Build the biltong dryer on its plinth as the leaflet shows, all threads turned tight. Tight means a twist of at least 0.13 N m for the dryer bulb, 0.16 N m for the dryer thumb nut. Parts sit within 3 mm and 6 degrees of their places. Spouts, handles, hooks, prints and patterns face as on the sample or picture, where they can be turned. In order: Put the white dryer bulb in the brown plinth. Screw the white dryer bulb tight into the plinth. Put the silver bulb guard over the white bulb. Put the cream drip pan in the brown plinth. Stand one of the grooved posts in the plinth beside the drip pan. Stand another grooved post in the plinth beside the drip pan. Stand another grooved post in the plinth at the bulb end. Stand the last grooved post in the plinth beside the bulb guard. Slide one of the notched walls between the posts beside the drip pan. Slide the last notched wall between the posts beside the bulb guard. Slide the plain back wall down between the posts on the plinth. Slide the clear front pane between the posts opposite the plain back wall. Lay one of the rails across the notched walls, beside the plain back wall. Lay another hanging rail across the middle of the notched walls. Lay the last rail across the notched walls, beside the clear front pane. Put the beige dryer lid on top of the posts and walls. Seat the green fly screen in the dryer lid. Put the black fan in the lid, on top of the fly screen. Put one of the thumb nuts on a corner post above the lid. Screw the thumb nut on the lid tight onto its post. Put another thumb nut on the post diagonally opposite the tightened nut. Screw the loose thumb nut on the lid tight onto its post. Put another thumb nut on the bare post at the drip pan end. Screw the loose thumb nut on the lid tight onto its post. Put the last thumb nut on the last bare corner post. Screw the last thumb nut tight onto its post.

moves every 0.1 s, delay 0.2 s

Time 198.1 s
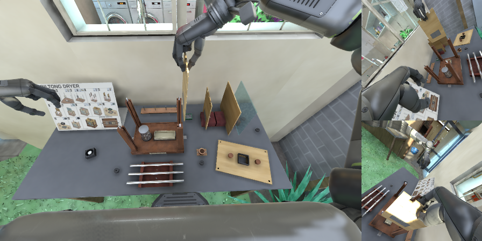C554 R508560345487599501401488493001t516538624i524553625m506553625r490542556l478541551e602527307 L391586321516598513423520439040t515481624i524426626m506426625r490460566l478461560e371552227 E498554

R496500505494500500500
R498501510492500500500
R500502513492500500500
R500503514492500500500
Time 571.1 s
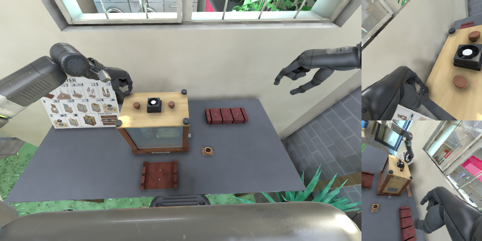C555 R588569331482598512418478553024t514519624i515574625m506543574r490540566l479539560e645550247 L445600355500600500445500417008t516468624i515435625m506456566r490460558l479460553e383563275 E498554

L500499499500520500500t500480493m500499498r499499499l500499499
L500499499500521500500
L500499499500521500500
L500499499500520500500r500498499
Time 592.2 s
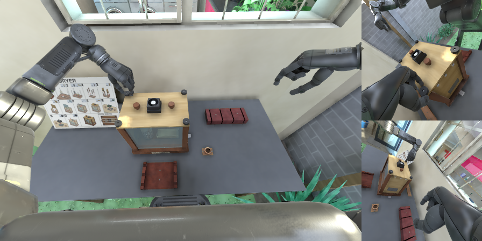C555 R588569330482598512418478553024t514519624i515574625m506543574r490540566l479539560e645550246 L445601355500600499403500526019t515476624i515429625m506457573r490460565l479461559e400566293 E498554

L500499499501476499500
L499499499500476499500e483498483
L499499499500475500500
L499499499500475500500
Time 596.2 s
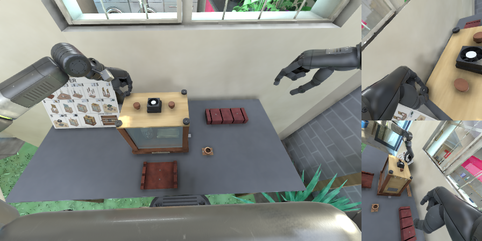C555 R588569331482598512418478553024t514519624i515574625m506543574r490540566l479539560e645550246 L445600355500600500450500413010t516470624i515434625m507457566r491460559l479461553e383565275 E498554

L499499500500520500500t499489497m500499498r499499499l500499499
L500499499500520500500
L500499499500520500500t496488496i502513496m500499499r499499499l500499499
L500499500500521500500t497485496i503515496m500499500r500499499
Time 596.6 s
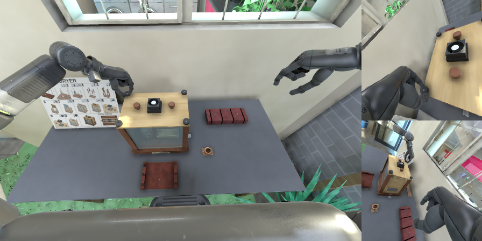C555 R588569331482598512418478553024t514519624i515574625m506543574r490540566l479539560e645550246 L445601355500600500427500432009t518470624i515434625m507456564r490459557l479460552e384565276 E498554

L500499500500521500500t496484495i503518495r500498499
L499499499500520500500t495482494i503520494
L500499499500521500500t494480492i504522492
L500499499500520500500i504523492
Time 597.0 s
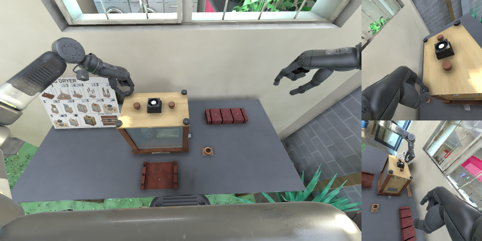C555 R588569331482598512418478553024t514519624i515574625m506543574r490540566l479539560e645550246 L445600355500600500410500457008t520468624i515435625m507455563r490458556l478459551e387566280 E498554

L500499499500515500500t491481493
L499499500500510500500i504522492
L498499501500507500500
L498499502501507500500
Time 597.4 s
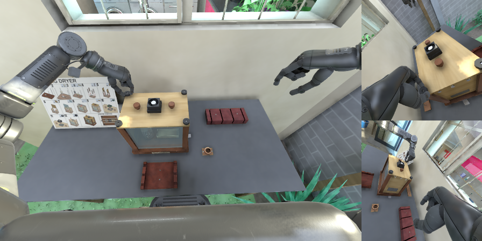C554 R588569331482598512418478553024t514519624i515574625m506543574r490540566l479539560e645550247 L445601355500600500401500483007t521467624i515436625m507455563r490457556l478459551e391567285 E498554

L499499502501507501500
L499499502500507501500t491481493
L499499502500512500500
L499499502500516500500
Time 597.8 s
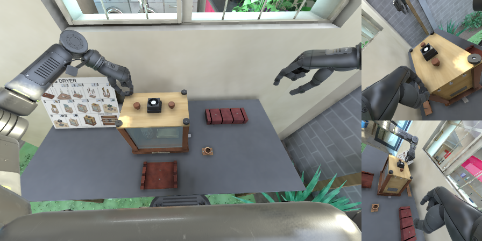C554 R588569331482598512418478553024t514519624i515574625m506543574r490540566l479539560e645550247 L445601354500600500400500494006t521467624i516437625m507455563r490457556l478459551e393567287 E498554

L499499503501514500500t489482493e510494511
L499499503501510500500
L499499503500507501500
L499499503500507501500t486483493i504522492
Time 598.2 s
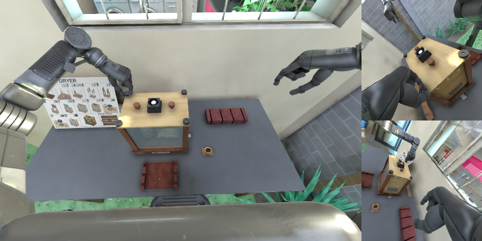C554 R588569331482598512418478553024t514519624i515574625m506543574r490540566l479539560e645550247 L445601354501600500401501514005t522466623i515437625m507455563r490457556l478459551e397566291 E498554

L499499503501507500500
L499499505501507500500
L500499506501512500500i502517493
L500499506501515500500
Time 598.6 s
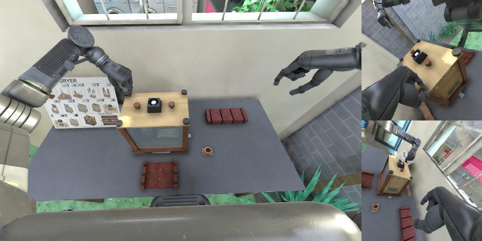C554 R588569331482598512418478553024t514519624i515574625m506543574r490540566l479539560e645550247 L445601354500600499403501525002t520465623i517441624m507455563r490457556l478459551e399566293 E498554

L501498506501511500500
Lt497482493i502519492
hold
hold
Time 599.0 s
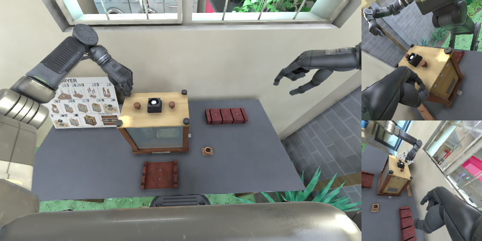C554 R588569331482598512418478553024t514519624i515574625m506543574r490540566l479539560e645550247 L445601354501600499409501541000t521463623i517441624m507455563r490457556l478459551e403565297 E498554

L500500501500500500500
hold
hold
hold
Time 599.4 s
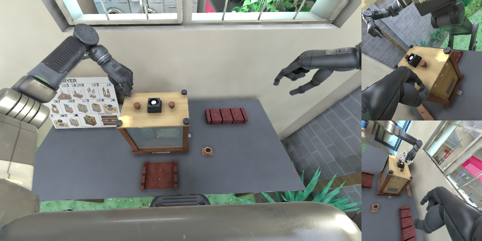C554 R588569331482598512418478553024t514519624i515574625m506543574r490540566l479539560e645550247 L445601353501600499410501543000t522462623i516441624m507455563r490457556l478459551e403565297 E498554

L500500500500500500500
hold
hold
hold
